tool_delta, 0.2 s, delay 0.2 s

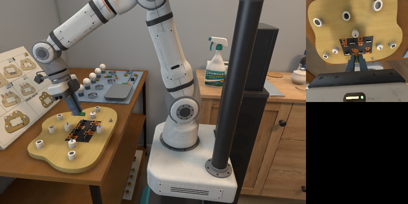R -277 373 651, 27 96 -4, 13 0 99, 13. Base. Camera 1261, 0 46 89, 100 0 0

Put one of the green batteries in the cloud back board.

R500457542500500500487 B500500500
